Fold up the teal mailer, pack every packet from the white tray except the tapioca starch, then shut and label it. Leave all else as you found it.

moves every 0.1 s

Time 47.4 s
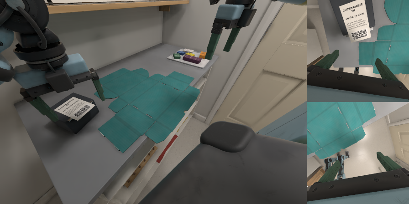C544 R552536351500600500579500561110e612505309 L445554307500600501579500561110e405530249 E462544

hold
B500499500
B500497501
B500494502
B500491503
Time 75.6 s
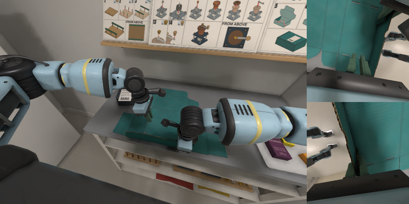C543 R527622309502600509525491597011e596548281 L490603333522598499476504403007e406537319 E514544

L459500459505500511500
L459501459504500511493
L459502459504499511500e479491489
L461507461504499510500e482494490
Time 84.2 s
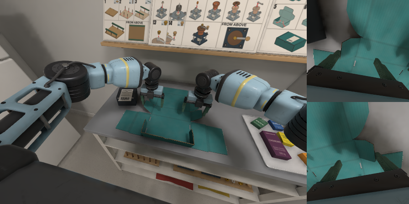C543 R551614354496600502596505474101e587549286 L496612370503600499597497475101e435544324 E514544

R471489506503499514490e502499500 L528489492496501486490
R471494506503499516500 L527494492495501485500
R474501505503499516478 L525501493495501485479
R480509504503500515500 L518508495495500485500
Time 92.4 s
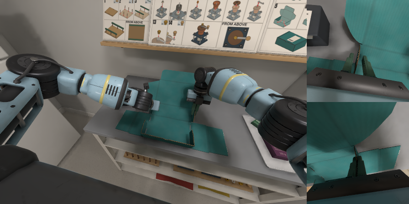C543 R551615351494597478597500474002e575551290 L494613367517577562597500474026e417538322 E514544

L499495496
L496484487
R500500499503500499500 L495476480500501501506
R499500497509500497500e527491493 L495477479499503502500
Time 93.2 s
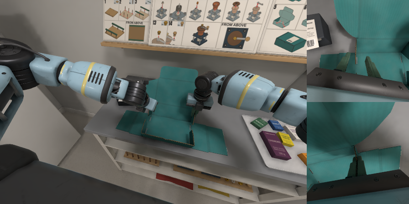C543 R550615348501600504597500474003e591546284 L492603356523583550586507450046e409528319 E514544

R499502493517500495500 L500500492492524510507
R499503493517500495500 L500498492492525510500
R499503493516500495500 L499499492492525510507
R499504493516500496500 L498499492492525510500
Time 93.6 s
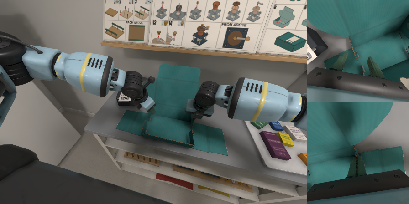C543 R549615344507595529596500474003e600543279 L491602352524592531561511421060e408524318 E514544

R498505494516500496500 L498499491492525510507
R498505494515500495500 L498499492492525509500
R498506494515500495500 L498499492492525510507
R499507494516500496500e504505498 L497499492492524510500e511500503
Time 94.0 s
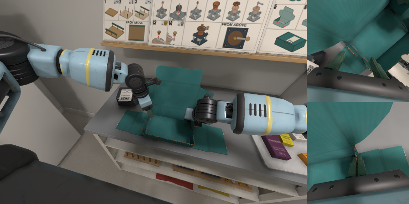C543 R548616341514585551596500474002e603544277 L491602348518598512527507404074e410525319 E514544

R499506494515500496500 L497499492493525510507e512499503
L496499492493525510500
R500503500501500499500 L496498492492525510507
L495499493492524510500
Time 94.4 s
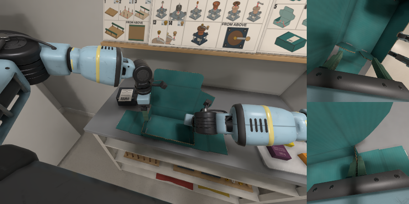C543 R548617340516579560597501474002e604544276 L489601344505600496490497401088e416525320 E514544

L496498494493522509500
L498499496496513505500
hold
hold
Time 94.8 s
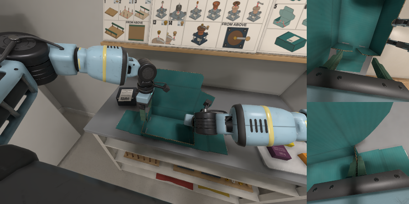C543 R548617340516579560597501474002e604545276 L488600343498600491474491404088e420526321 E514544

L500502501500500500496
L499509500e503501501
L499516499499500501500
L499516499
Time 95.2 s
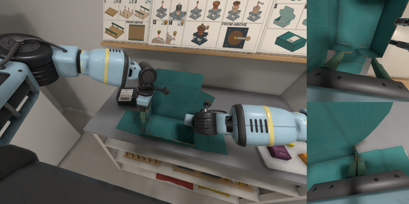C543 R548617340516578560597501474002e604544276 L487605342497599490474489404084e421527321 E514544

L499514500
L500512500
L500509500
L500509500
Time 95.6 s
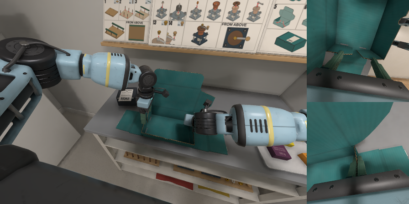C543 R548617340516578560597501474002e604545277 L488607343497599490474490404083e421529322 E514544

L500509500499500500490
L500510501500500500500
L500510502501500500487
L500510502502500500500
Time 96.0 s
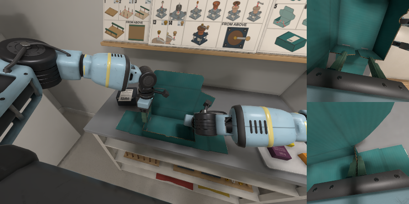C543 R548617340516578560597501474003e604545277 L488608344498600493475492404064e421529322 E514544

R501501501498500500524 L500509502502500500492
L500510503503500499500
R500498500499500500517 L500510502505501498493
R498486493498500500500 L500510502507501498500
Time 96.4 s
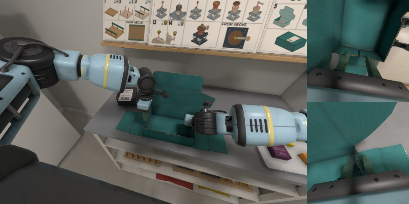C543 R548616339516579559597500474029e604545276 L488609345500600501474501403048e420529322 E514544

R499475484496500501515 L499510501507500499500
R508477480490500503500 L499510500504500499500e500499500
R521488479484500505525
R534502481478500507500e527490475
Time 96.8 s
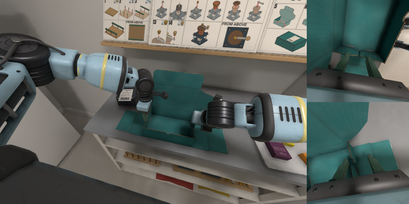C543 R553608330511589545597501474065e610538271 L488609346502600506474506404049e419527321 E514544

R542512483474499508533e525496475
R546516483473499509500e521503477
R543517484474499509517
R533523488480500506500
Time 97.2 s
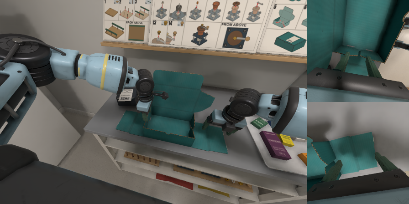C543 R572615323498600509597504474099e619539262 L488609346502600506474506404049e419527321 E514544

R521531492487500504500
R510530496494500502500
R503526499498500500500
R500519501
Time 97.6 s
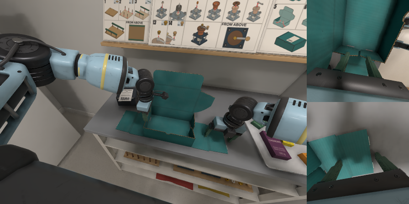C543 R575627321496600501597504474099e619546262 L488609346502600506474506404049e419527321 E514544

R500512502
hold
R500505501
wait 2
R496503503500499501500 L499512500
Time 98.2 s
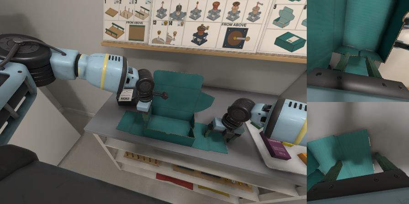C543 R575628322497600501597504474099e619547262 L489609346502600506474506404049e419527322 E514544

R492502505500498501500e496498506 L499515500
R488502505 L499517500
R488502505 L499519500
R491502504
